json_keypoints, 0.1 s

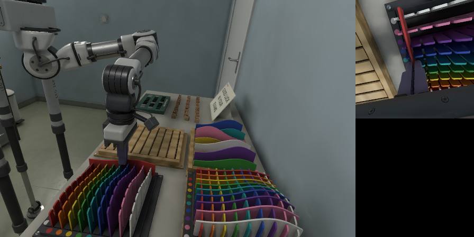R 599 -213 51, 0 0 -100, 0 -100 0, 2. Base. Camera 768 -636 397, -6 90 -43, 99 11 10
{"arm": {"points": [598.8, -213.6, 170.8, 599.2, -202.3, 50.8, 599.3, -224.6, 50.8]}, "base": [0.0, 0.0, 0.000]}

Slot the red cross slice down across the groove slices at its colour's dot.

{"arm": {"points": [599.2, -213.4, 170.3, 599.4, -203.3, 50.3, 599.5, -223.6, 50.3]}, "base": [0.1, 0.0, 0.000]}
